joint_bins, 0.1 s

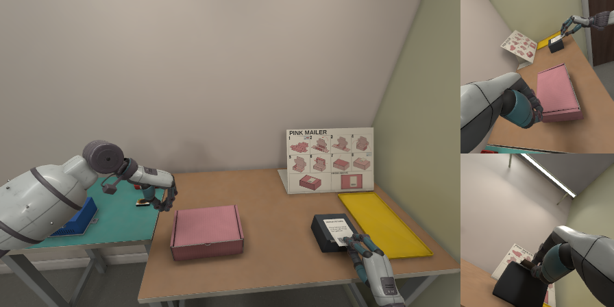R joints 10 4 17 106 126 -30 -113, 658 -299 90, 93 20 -30, 29 6 96, 0, tips 21 46 153, 30 64 155, 6 65 154. L joints 47 56 -22 110 78 -73 -23, 644 314 167, 0 0 -100, -60 80 0, 0, tips 21 -50 153, 29 -65 154, 6 -63 154. Torso joints 498. Base. Head 9 32. Camera 193 15 686, 83 14 -53, 16 -99 0

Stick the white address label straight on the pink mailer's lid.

128 130 127 132 126 132 132 1 128 128 128 128 128 128 128 128 128 128 128 128 128 128 128 128 0 128 128 128 128 128 128 128 128 128 128 128 128 128 128 128
